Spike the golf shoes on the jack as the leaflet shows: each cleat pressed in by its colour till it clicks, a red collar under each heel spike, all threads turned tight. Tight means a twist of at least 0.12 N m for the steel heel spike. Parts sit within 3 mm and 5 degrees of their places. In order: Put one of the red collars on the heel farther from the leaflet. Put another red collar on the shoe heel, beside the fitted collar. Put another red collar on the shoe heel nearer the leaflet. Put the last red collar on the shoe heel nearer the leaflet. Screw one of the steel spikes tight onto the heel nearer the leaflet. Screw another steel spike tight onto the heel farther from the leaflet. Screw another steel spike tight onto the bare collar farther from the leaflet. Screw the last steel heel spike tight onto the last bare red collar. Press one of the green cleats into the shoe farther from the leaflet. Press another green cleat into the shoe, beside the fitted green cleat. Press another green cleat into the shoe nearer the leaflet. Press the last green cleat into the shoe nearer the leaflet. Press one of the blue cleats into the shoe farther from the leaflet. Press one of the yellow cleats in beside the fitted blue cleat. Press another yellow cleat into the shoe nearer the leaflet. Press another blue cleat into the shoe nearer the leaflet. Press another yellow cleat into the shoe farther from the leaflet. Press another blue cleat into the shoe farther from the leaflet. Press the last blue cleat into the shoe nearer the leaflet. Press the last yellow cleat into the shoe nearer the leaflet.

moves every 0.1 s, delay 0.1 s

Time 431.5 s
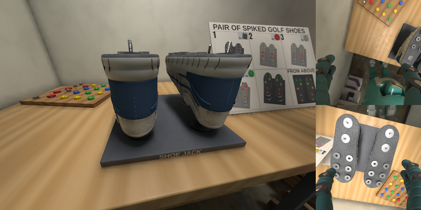C525 R500467318500600499410500457126t500425646i512574647m488574647e573422321 L420435294500600501590500543126t500575645i512426647m488426647e477412261 E475525

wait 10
R500496499e498505504 L500495499
R500486498501500500500e495510509 L501486497501500500500e501489497
R501477498501500501500e493508509 L502476497502500501500e501480494
R501473499501500501500e492504506 L501472498e499477494
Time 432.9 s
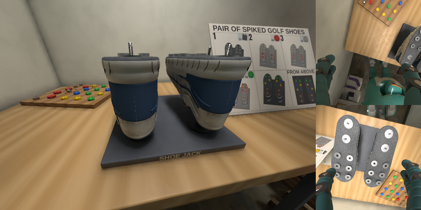C525 R500466318500600500410500457126t500425646i512574647m488574647e572426322 L420434293500600501590499543126t500575645i512426647m488426647e477412260 E475525

R501477500e490502504 L500476499e497478495
R499483501e491501500 L499483501e497480496
R499494502498501499500e493505499 L498495504498500499500e497486498
R499503503e493512502 L498505506
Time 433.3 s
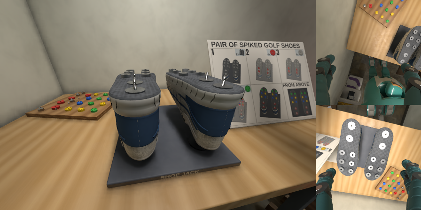C525 R501467316499600501410499457126t500425646i512574647m488574647e569439323 L421435291499600503590500543126t500575645i512426647m488426647e477414256 E475525

R499506502499500499500
hold
hold
hold
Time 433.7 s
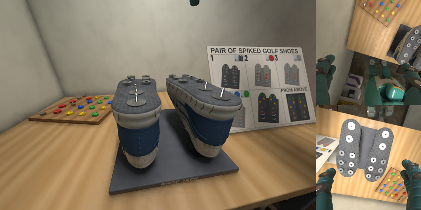C525 R501471317500600499410500457126t500425646i512574647m488574647e567446323 L420439293500600500590500543126t500575645i512426647m488426647e476416256 E475525

B500500499
R500500501 B499501494
B498502487
B497504478
